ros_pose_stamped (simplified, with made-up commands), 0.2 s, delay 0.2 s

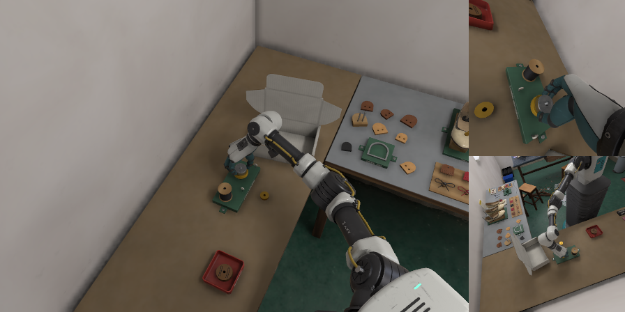R 464 -591 872, 0 0 -100, 82 57 0, 35, tips 15 21 125, 24 71 125, 6 72 125, -10 43 56, -22 42 51. Base. Camera 204 145 2051, 21 -54 -82, -95 -30 -4
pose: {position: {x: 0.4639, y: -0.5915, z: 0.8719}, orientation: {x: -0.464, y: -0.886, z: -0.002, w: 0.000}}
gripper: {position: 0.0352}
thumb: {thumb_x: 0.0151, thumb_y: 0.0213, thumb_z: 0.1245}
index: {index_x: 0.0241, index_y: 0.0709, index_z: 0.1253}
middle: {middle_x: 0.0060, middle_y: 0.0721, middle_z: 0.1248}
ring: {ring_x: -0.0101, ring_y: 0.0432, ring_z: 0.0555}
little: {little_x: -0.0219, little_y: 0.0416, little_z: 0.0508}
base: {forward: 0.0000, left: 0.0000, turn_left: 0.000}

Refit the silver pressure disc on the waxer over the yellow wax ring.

pose: {position: {x: 0.4637, y: -0.5917, z: 0.8756}, orientation: {x: -0.463, y: -0.886, z: -0.002, w: -0.001}}
gripper: {position: 0.0335}
thumb: {thumb_x: 0.0150, thumb_y: 0.0203, thumb_z: 0.1245}
index: {index_x: 0.0241, index_y: 0.0719, index_z: 0.1252}
middle: {middle_x: 0.0060, middle_y: 0.0731, middle_z: 0.1248}
ring: {ring_x: -0.0102, ring_y: 0.0435, ring_z: 0.0553}
little: {little_x: -0.0214, little_y: 0.0415, little_z: 0.0508}
